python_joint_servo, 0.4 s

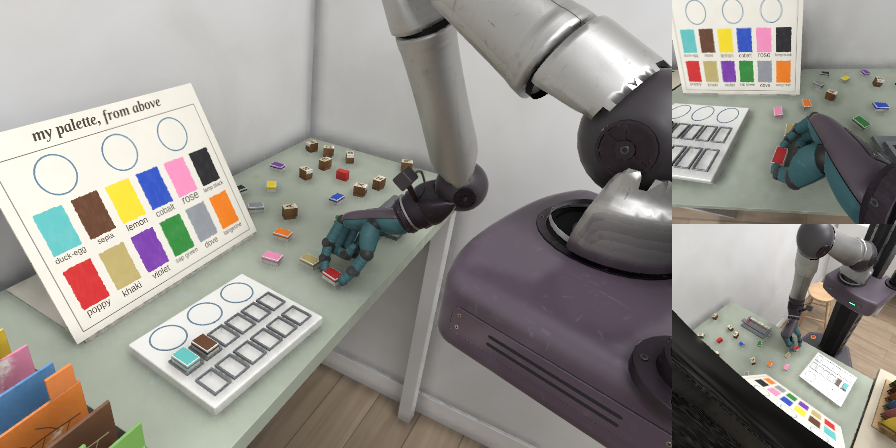R joints 1 65 -23 126 -55 -73 57, 411 23 20, -1 60 -80, 100 1 0, 14, tips 15 26 124, 16 67 125, 7 43 73, -10 40 65, -22 39 59. Torso joints 738. Base. Camera -51 503 496, 60 -62 -50, -69 -72 6
arm.servo_j([0.021, 1.138, -0.399, 2.201, -0.959, -1.266, 0.998])
arm.gripper.move(0.014)
arm.move_thumb(0.015, 0.026, 0.124)
arm.move_index(0.016, 0.067, 0.125)
arm.move_middle(0.007, 0.043, 0.073)
arm.move_ring(-0.010, 0.040, 0.065)
arm.move_little(-0.022, 0.039, 0.059)
torso.move(0.738)
base.move(0.000, 0.000, 0.000)

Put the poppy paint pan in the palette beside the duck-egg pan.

arm.servo_j([-0.103, 0.899, -0.435, 2.347, -0.998, -1.186, 1.074])
arm.gripper.move(0.000)
arm.move_thumb(0.016, 0.042, 0.119)
arm.move_index(0.018, 0.051, 0.121)
arm.move_middle(0.007, 0.043, 0.068)
arm.move_ring(-0.010, 0.040, 0.061)
arm.move_little(-0.021, 0.040, 0.055)
